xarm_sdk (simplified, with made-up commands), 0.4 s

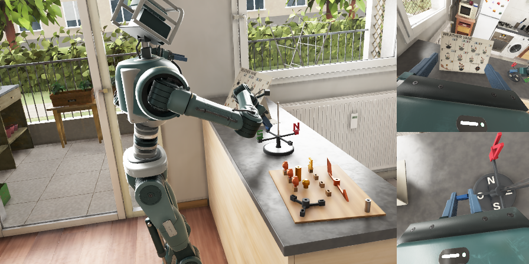R 535 28 97, 58 6 -81, 11 -99 0, 26. L 275 554 371, 95 -7 -29, -7 -100 -1, 110. Base. Camera -75 -1347 612, 19 92 -33, 97 -23 -9
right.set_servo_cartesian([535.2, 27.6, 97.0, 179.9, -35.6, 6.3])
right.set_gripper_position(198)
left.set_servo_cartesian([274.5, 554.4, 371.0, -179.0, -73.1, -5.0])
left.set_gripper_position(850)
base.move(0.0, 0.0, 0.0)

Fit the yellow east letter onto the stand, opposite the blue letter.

right.set_servo_cartesian([535.3, 28.0, 96.8, 179.7, -35.2, 6.5])
right.set_gripper_position(314)
left.set_servo_cartesian([274.6, 554.4, 370.9, -179.0, -73.1, -5.0])
